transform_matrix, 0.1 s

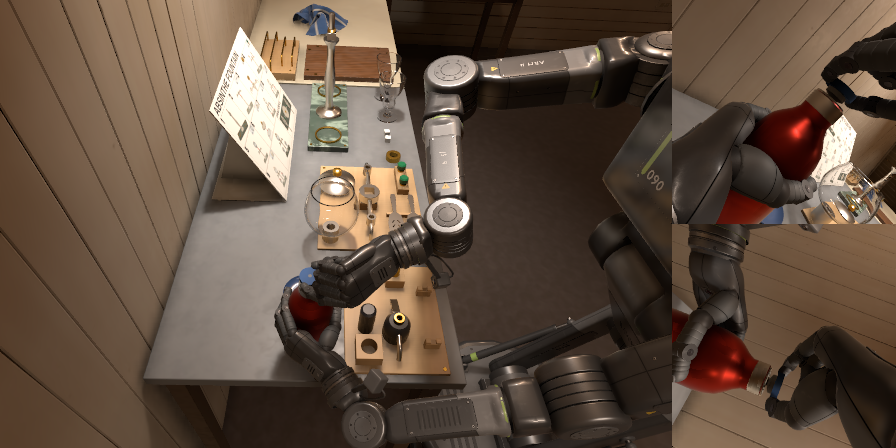R 584 20 218, 83 -40 -40, 43 90 -1, 18, tips 15 23 125, 15 65 125, 7 45 62, -10 42 56, -22 42 51. L 583 -4 115, -9 -100 -2, -97 9 -21, 59, tips 29 -12 124, 21 -93 126, 4 -81 126, -13 -82 121, -27 -92 108. Base. Camera 590 401 762, -7 -67 -74, -100 5 4
right matrix: -0.365 0.427 0.827 0.584 0.158 0.904 -0.397 0.020 -0.918 -0.014 -0.397 0.218; gripper: 0.018; thumb: 0.015 0.023 0.125; index: 0.015 0.065 0.125; middle: 0.007 0.045 0.062; ring: -0.010 0.042 0.056; little: -0.022 0.042 0.051
left matrix: -0.214 -0.973 -0.092 0.583 0.002 0.093 -0.996 -0.004 0.977 -0.213 -0.018 0.115; gripper: 0.059; thumb: 0.029 -0.012 0.124; index: 0.021 -0.093 0.126; middle: 0.004 -0.081 0.126; ring: -0.013 -0.082 0.121; little: -0.027 -0.092 0.108
base: 0.000 0.000 0.000

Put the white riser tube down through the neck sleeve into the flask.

right matrix: -0.366 0.427 0.827 0.584 0.157 0.904 -0.397 0.021 -0.917 -0.015 -0.398 0.218; gripper: 0.002; thumb: 0.017 0.039 0.121; index: 0.017 0.050 0.121; ring: -0.011 0.042 0.056; little: -0.022 0.041 0.051
left matrix: -0.197 -0.976 -0.088 0.578 0.009 0.088 -0.996 0.000 0.980 -0.197 -0.009 0.102; gripper: 0.042; thumb: 0.021 -0.052 0.114; index: 0.020 -0.067 0.125; middle: 0.004 -0.057 0.120; ring: -0.012 -0.077 0.121; little: -0.027 -0.088 0.110
